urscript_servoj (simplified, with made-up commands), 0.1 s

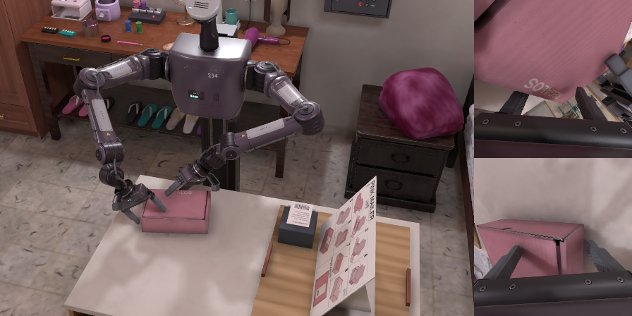R joints 103 30 -126 77 -38 41 -40, 572 -93 60, -9 53 -84, 15 -83 -54, 106. L joints 93 42 -113 117 -24 -9 35, 458 -36 76, 26 -67 -70, 76 -30 57, 74. Torso joints 730. Base. Camera 1872 487 1450, -76 -16 -63, -21 98 1
right: servoj([1.7957, 0.5257, -2.1992, 1.3386, -0.6573, 0.7168, -0.6952])
right: rq_move(10)
left: servoj([1.6152, 0.7302, -1.9664, 2.0392, -0.4184, -0.1512, 0.6056])
left: rq_move(84)
set_torso([0.730])
set_base([0.000, 0.000, 0.0000])

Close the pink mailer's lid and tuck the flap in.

right: servoj([1.7766, 0.5182, -2.2023, 1.3287, -0.6489, 0.7075, -0.6990])
right: rq_move(11)
set_base([0.000, 0.000, -0.0002])
